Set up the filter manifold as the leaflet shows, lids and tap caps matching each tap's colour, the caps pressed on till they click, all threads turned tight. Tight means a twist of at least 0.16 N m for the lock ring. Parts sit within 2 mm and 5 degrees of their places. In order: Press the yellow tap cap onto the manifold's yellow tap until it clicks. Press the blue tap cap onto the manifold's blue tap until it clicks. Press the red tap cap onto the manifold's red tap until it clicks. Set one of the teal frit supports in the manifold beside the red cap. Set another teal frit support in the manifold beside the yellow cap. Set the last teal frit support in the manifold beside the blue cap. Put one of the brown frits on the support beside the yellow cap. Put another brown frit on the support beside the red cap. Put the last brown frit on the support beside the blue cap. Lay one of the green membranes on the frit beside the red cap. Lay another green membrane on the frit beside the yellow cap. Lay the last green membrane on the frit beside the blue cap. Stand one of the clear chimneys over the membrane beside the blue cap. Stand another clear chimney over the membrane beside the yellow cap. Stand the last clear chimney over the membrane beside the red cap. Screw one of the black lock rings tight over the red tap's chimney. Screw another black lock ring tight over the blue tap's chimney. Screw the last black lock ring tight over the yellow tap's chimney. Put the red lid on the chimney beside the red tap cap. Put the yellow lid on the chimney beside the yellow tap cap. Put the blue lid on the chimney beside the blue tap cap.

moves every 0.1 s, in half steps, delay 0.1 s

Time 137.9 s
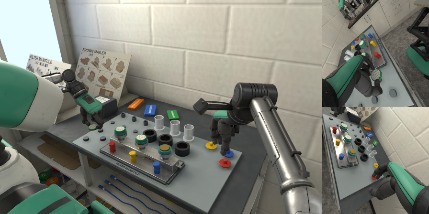C527 R534595376500600499491501600034t515522624i524571626m506572625r490540566l478539560e531569271 L428619443499600501412499547019t517478607i517430608m507457566r490459558l479460553e334576421

L601474446499474498500m500499498r500499498l500499498e553472523
L602480445499474498500e558472525
L601486443499474498500e566468522
L603490442499476498500m500499499r500498499e577464520
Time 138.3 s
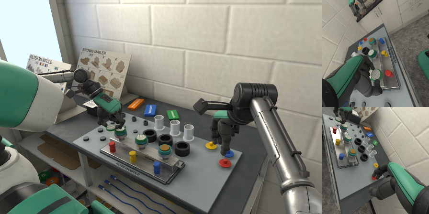C527 R534595376500600499491501600034t515522624i524571626m506572625r490540566l478539560e531569271 L447614433499600501405499532020t517478607i517430608m507456564r490458556l478459551e345570426

L604494444502476499500e585458515
L604496444502474499500e591456509
L604500444499474498500e598458502
L604502444501474497500
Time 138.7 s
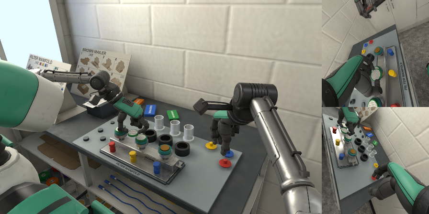C527 R535595376500600499491501600034t515522624i524571626m506572625r490540566l478539560e531569271 L472612420499600501401499512020t517478607i517430608m507455563r490457556l478459551e363561429

L599508447502474499500
L592510451502476499500
L571512462499482498500e577480480
L546512476499488498500
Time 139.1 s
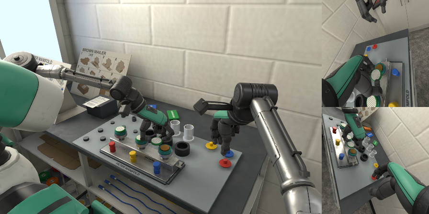C527 R535596376500600499491501600034t515522624i524571626m506572625r490540566l478539560e531569271 L492614409499600501400499494020t517478607i517430608m507455563r490457556l478459551e385554426

L521508492
hold
hold
L500500500
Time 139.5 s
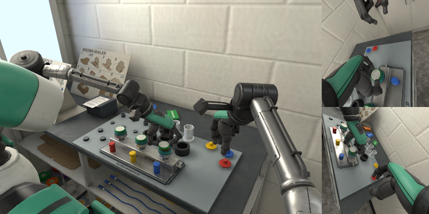C527 R534595376500600499491501600034t515522624i524571626m506572625r490540566l478539560e531569271 L496615407499600501400500491020t517478607i517430608m507455563r490457556l478459551e392552424

hold
L502504503500498500500
L503506508
L503510508
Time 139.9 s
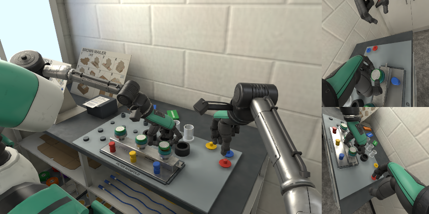C527 R535595376500600499491501600034t515522624i524571626m506572625r490540566l478539560e531569271 L497616407500600501401500490020t517478607i517430608m507455563r490457556l478459551e392552424

L500512504497500499500
L501512502
L500510500500500500500
hold
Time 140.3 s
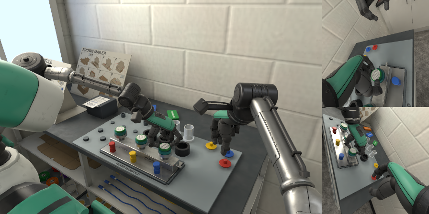C527 R535595376500600499491501600034t515522624i524571626m506572625r490540566l478539560e531569271 L497618408500600500401500490020t517478607i517430608m507455563r490457556l478459551e392554425

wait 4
Lt500498499i501503500
Lt500499500i500501500
L500500500t500501500i500499500
Lt500502500i500498500
Lt500503500i500497500
Lt499504500i499495500m500500501r500501501l500500501
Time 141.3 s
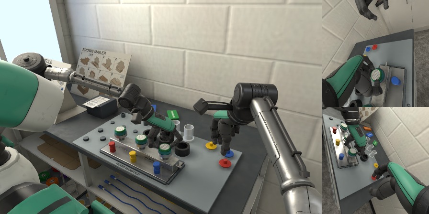C527 R535595376500600499491501600034t515522624i524571626m506572625r490540566l478539560e531569271 L497619408500600500401500490021t517479607i517429608m507455563r490457556l478459551e392554425

Lt499505501i499494500m500501505r500502504l500501503
Lt499504500m500501506
Lt500502500m500500506r500502506l501502506
Lm500500506r500500504l500500504
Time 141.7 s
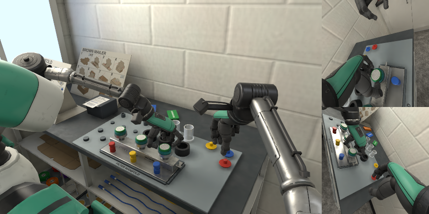C527 R535595376500600499491501600034t515522624i524571626m506572625r490540566l478539560e531569271 L497619408500600500401500490029t516484607i516423608m507456567r490459559l478459553e392554425

Lm500501505r500500503l500500503
L500498500r500500502l500500502
L500490500r500500502
L500480500m500500501r500500502
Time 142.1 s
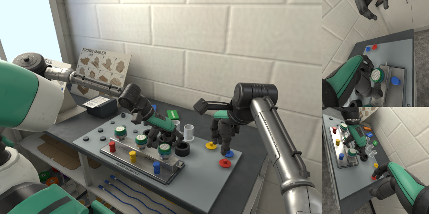C527 R535595376500600499491501600034t515522624i524571626m506572625r490540566l478539560e531569271 L497619408500600500401500490030t516484607i516422608m507457573r490459563l478460557e392554425

L498470501r500500502l501500501
L497464499
L499470498
hold
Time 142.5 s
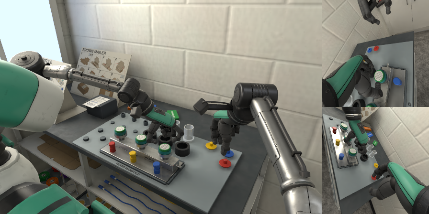C527 R535595376500600499491501600034t515522624i524571626m506572625r490540566l478539560e531569271 L497613408500600500401500490030t516484607i516422608m507457574r490459565l479460559e391553424

hold
L500500500
hold
Lt500500501i500499502m500500501
Lt501504508i500493510m499499512r499500503l500501501
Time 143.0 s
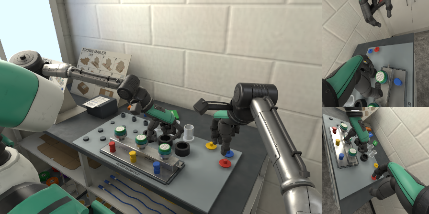C527 R535595376500600499491501600034t515522624i524571626m506572625r490540566l478539560e531569271 L497611408500600500401500490030t516484607i516422608m507457574r490459566l479460559e391552424

Lt502513515i502483516m498489532r499500525l501503513
Lt499522515i503479514m497460547r497474551l499491538
Lt500522508i504484507m498441538r496447552l494461547
Lt499514501i504493501m499448518r498436529l491434528
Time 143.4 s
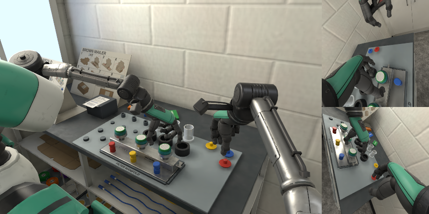C527 R535595376500600499491501600034t515522624i524571626m506572625r490540566l478539560e531569271 L497611408500600500401500490068t517502624i518401625m504435617r489451606l479461586e391552424

Lt499506499i503496499m501476502l492445506
Lt498503499m501490499r501481498l499472495
Lr501493499l501491496
Ll501496498
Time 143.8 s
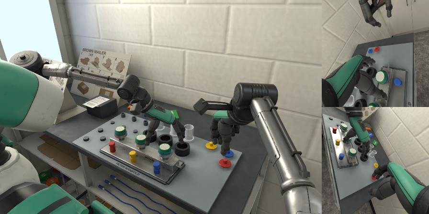C527 R535595376500600499491501600034t515522624i524571626m506572625r490540566l478539560e531569271 L497611408500600500401500490096t515511623i521395624m504396625r487395622l471398604e391552424

L504500507500498500500t500491502i500508501m500505500r500504500l500501500
L516500525500494500500t500485502i500514501m500512500r500511500l500505503e510498496
L530500547500488500500t500483501i500515501m500512500r500511500l500507504e525502494
L548498572502482499500t500488500i500512500m500512500r500511500e536512494
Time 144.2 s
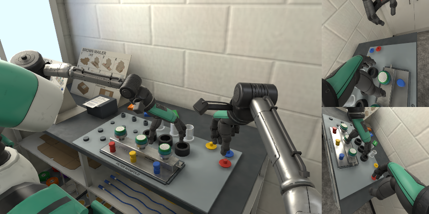C527 R534595376500600499491501600034t515522624i524571626m506572625r490540566l478539560e531569271 L498612410500600500401500488088t515505624i521403625m504399625r488399622l472399604e392552424

L559502590502478499500t500490500i500511500m500512500r500511500l501507503e553520490
L565504599502476499500i500505500m500512500r500511500l501510503e562526487
L564508601502474499500t500495500i500505500m500505500r500509500l500511502e568534483
L562510598503476498500t500500499i500501500m499500500l500505501e574534475
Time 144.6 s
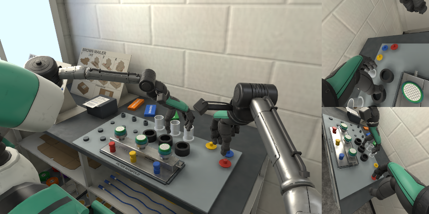C527 R535595376500600499491501600034t515522624i524571626m506572625r490540566l478539560e531569271 L511612431499600500404499471057t515489625i521417625m504417625r488414622l473412609e403557422

L553516585503478498500t500496500i500503500m499500500l499503499
L540518560503482498500t500499500i500501500m500503500l500499499
L524518534502488499500t500497500i500502500m500502500l500501500
L510510515t500501500i500499500m500502500
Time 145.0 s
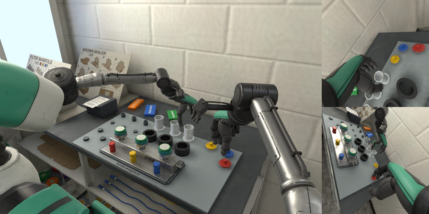C527 R535596376500600499491501600034t515522624i524571626m506572625r490540566l478539560e531569271 L521615447500600501409500457053t515487624i521419625m504418625r488418622l472416609e416564416

Li499500500l500501500
Lt500501500i500499500
L500500500
L500502500
